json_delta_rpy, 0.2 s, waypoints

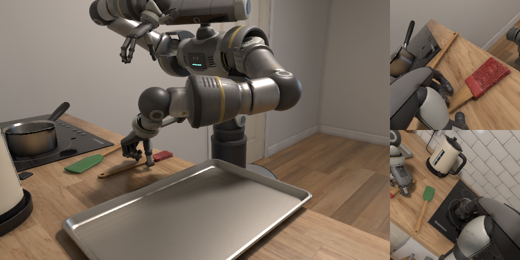R 468 5 254, 0 0 -100, 100 0 0, 81, tips 13 -10 103, 18 89 104, 3 90 105, -11 90 102, -24 88 86. L 623 206 1, 0 0 -100, 3 100 0, 22, tips 13 -15 90, 13 -64 91, 5 -37 63, -8 -34 56, -18 -33 50. Camera 1010 820 307, -66 -70 -29, -72 69 -3

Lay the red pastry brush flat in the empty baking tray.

{"right": {"position": {"x": -0.1, "y": 0.0, "z": -0.1}}, "left": {"position": {"x": 0.1, "y": 0.0, "z": -4.7}, "rotation": {"roll": 0.0, "pitch": -0.1, "yaw": 0.0}, "thumb": {"thumb_x": 0.3, "thumb_y": 0.9, "thumb_z": 0.2}, "index": {"index_x": -0.1, "index_y": 0.2, "index_z": 0.4}, "middle": {"middle_x": 0.3, "middle_y": 0.0, "middle_z": 0.1}, "ring": {"ring_x": 0.0, "ring_y": 0.2, "ring_z": 0.2}, "little": {"little_x": 0.2, "little_y": 0.0, "little_z": 0.1}}}
